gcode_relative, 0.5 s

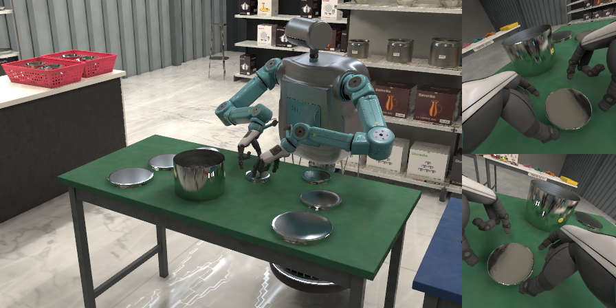R 468 24 45, 7 39 -92, 98 -18 0, 52, tips 15 1 125, 15 93 125, 6 43 74. L 485 121 45, -7 -39 -92, -98 18 0, 52, tips 15 -1 124, 15 -93 126, 6 -44 74. Base. Camera 1690 1415 803, -58 -73 -36, -78 63 -1

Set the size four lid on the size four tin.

T1 G91 G1 X0.8 Y0.8 Z-25.2 A0.0 B0.0 C0.0 S32.6
T1 M100 (thumb) 0.3 14.0 0.1
T1 M100 (index) 0.0 -14.9 0.1
T2 G91 G1 X0.6 Y-0.6 Z-26.0 A0.0 B0.0 C0.0 S32.2
T2 M100 (thumb) -0.1 -12.7 0.1
T2 M100 (index) -0.1 13.1 0.1
